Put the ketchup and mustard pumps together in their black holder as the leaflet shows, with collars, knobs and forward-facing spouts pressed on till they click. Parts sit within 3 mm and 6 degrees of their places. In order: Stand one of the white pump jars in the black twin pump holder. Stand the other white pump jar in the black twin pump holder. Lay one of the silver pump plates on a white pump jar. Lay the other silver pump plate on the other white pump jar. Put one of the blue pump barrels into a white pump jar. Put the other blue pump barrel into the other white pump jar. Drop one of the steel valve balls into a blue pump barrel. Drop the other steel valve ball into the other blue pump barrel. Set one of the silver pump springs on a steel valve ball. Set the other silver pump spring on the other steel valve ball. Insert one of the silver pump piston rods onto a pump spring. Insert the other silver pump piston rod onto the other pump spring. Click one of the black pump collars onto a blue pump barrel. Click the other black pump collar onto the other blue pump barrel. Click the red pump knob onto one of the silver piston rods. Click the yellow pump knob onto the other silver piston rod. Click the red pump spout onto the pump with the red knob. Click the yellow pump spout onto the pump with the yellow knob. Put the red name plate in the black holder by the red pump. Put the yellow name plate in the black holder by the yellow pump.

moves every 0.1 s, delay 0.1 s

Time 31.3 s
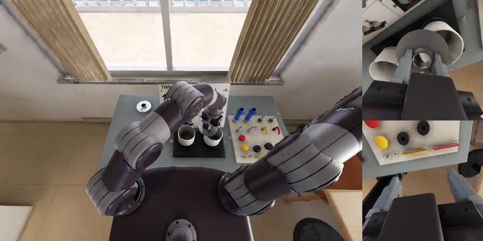C558 R631669317500600500600500500094e591562290 L540685349500600500578500437041e503583311 E500558

L515506490
L506508495
L501509498
L499507499
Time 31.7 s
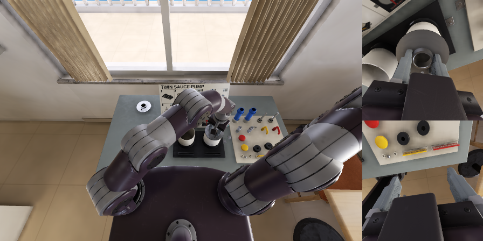C558 R631669317500600500600500500094e591562290 L548688345500600500577501436041e507586309 E500558

L499504499
hold
hold
hold
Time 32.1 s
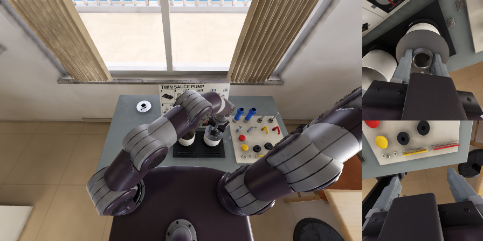C558 R631669317500600500600500500094e592562290 L548690345500600501577500436041e508588310 E500558

L499499499
L499499499500500500513
hold
hold
hold
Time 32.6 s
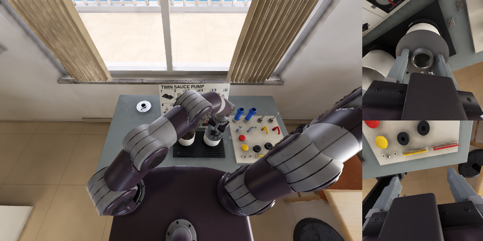C558 R631669317500600500600500500094e591562290 L548690345500600501577501436054e508588309 E500558

L499497499
L499487499
L499475499
L499463499
L499457498
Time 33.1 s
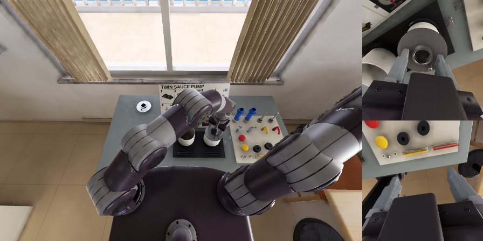C558 R631669317500600500600500500094e591562290 L548685345500600501577500437054e507584308 E500558

L499462498
L499473499
L499486499
L499494500
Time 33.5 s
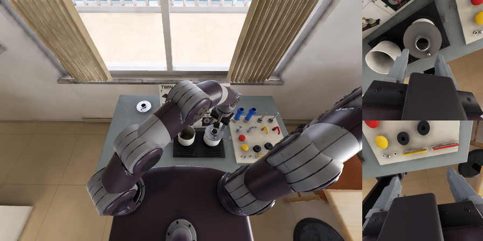C558 R631669317500600500600500500094e592562290 L548671344500600501577500437054e504576306 E500558

hold
hold
hold
L499499498
hold
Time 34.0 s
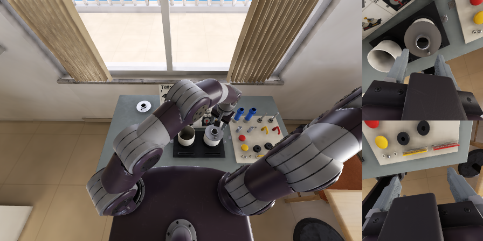C558 R631669317500600500600500500094e591562290 L548669345500600501577500437054e503575306 E500558

L499499498
hold
hold
hold
B504502499
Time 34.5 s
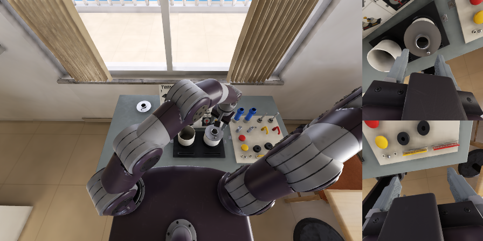C558 R631669317500600500600500500094e591562290 L548669344500600501577500437054e503575305 E500558

B515508498
L498499500 B528515495
B537520494
R496499505 B537520494
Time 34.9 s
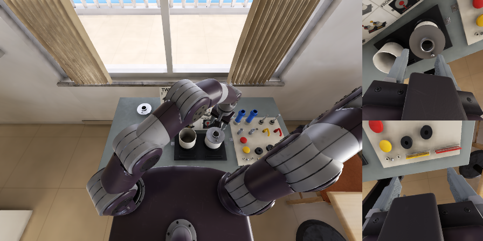C558 R630669318500600501600500500094e591562291 L547669345500600501577501436054e503575306 E500558

B528515496
hold
hold
hold
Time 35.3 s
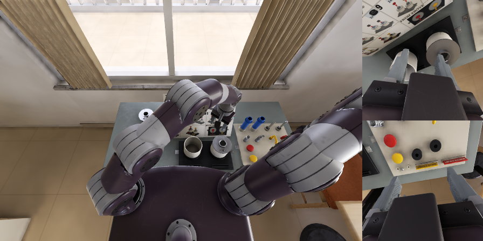C559 R632669314500600499600500501094e593562286 L549670342500600500577500437054e505575302 E500558

hold
hold
hold
hold
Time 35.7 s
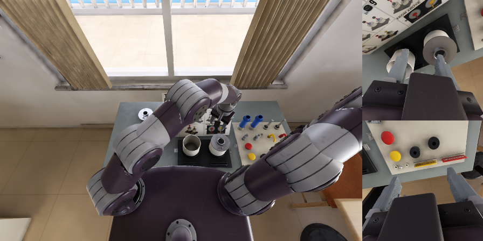C558 R631669317500600500600500500094e591562290 L548669344500600501577501437054e503575306 E500558

hold
hold
hold
L496499501
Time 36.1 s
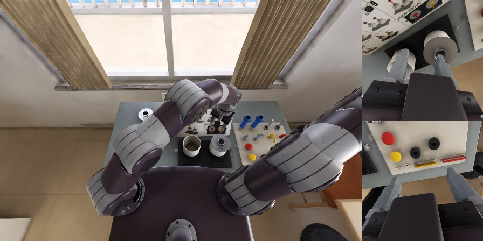C558 R631669316500600500600500500094e591562290 L548669344500600501577501436054e503575306 E500558

L486495506500501500500
L473490511
L462486516500502500500
L454484519500503500500
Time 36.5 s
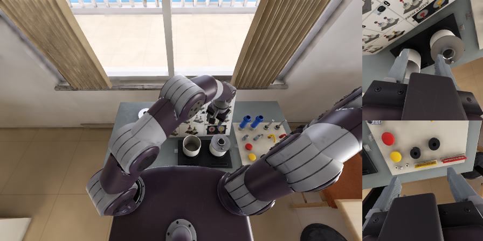C558 R631669316500600500600500500094e591562290 L543667347500600501577501436054e500572306 E500558

L451483521500503500500
L450483522500503500500
L451483522500503500500
L451483521500503501500
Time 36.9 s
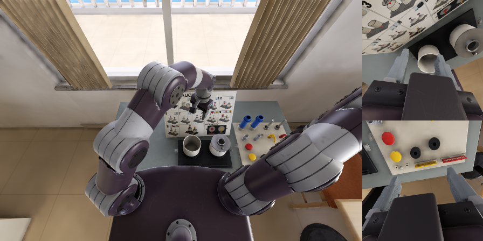C558 R631669316500600500600500500094e592562290 L521660357501600501573500432054e489565309 E500558

L450483521500503501500
L450483522500503501500
L450483522
L450485522500502501500
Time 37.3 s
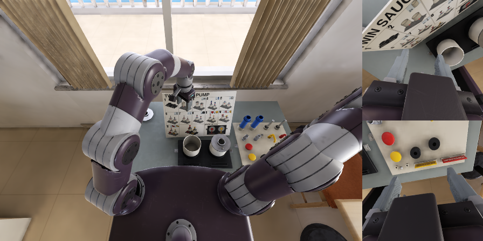C558 R631669316500600500600500500094e592562290 L501654366501600500571500429054e477560312 E500558

L450489522500503500500
L453492521500503500500
L468495514
L487498505501501501500
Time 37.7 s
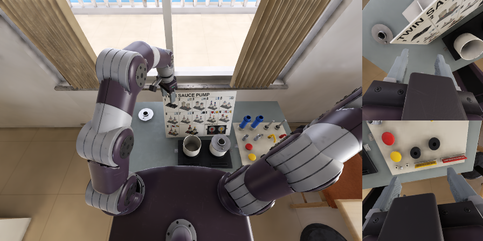C558 R632669316500600500600500500094e592562290 L482650375501600500568499427054e467560315 E500558

L498499500
hold
hold
hold
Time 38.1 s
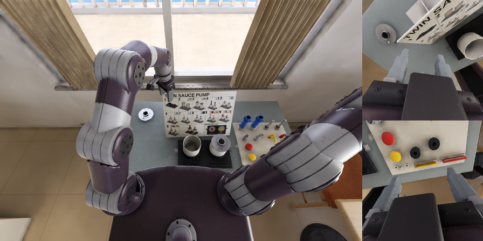C558 R632669316500600500600500500094e592562290 L481649375500600501568500426054e466560315 E500558

L495499501500500500504
L479500508500501500500
L463501515500502500500
L463504514500502500500
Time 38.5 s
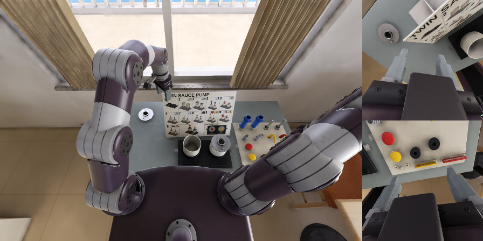C558 R631669316500600500600500500094e592562290 L475650378500600500567500426058e464560317 E500558

L474507510
L482508507500501500500
L485507506
L485507506501501500500
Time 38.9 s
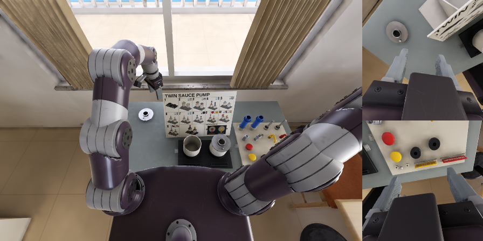C558 R632669316500600500600500500094e592562290 L465653382500600500565500424058e459563321 E500558

L482514507501501500500
L477528509500502500500
L474541511
L474548511500501500500
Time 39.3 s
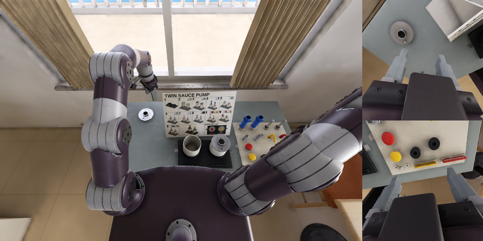C558 R632669316500600500600500500094e592562290 L457661386500600500564500423058e455568325 E500558

L476549510501501500500
L477549509501501500500
L478550508501501500500
L478551508501501500500
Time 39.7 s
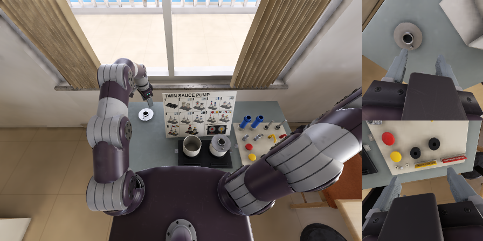C558 R632669316500600500600500500094e592562290 L448682390501600499563499422058e450582333 E500558

L479550509501501501500
L479548509501502501500
L482543507
L486533505
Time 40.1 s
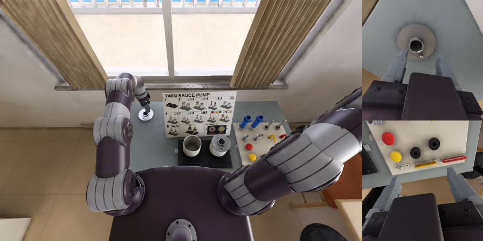C558 R632669316500600500600500500094e592562289 L440700394500600499561499421058e445602339 E500558

L491522504
Re500501501 L495510501e497509503
L498502500
L499499499501500500500
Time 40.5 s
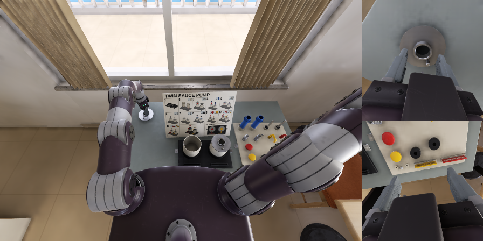C558 R632669316500600500600500500094e592562289 L436711395500600499561499421058e443612340 E500558

hold
hold
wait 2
L500499500
L500499501
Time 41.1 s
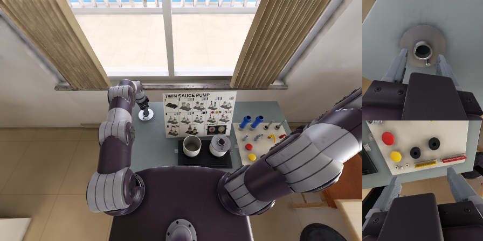C558 R632669316500600500600500500094e592562289 L436711396500600500561500421058e443612340 E500558

hold
hold
hold
L499508497
L499516497
